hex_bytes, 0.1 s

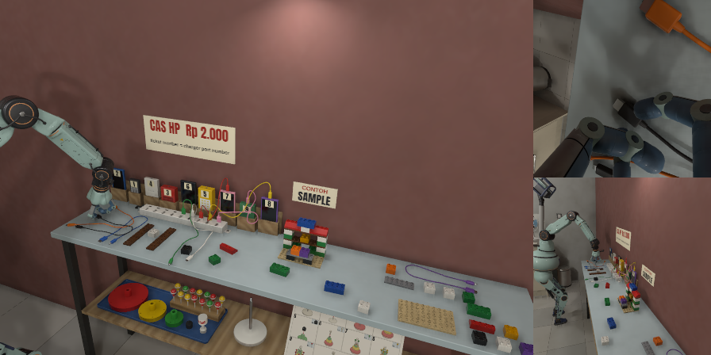R -694 810 1439, -32 92 24, 73 40 -55, 31, tips 0 28 101, 19 11 133, -18 10 133. Base. Camera 829, 1 39 92, 100 -4 0

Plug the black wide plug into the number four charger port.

800811833800800800C77800800800800800800800800800800800800
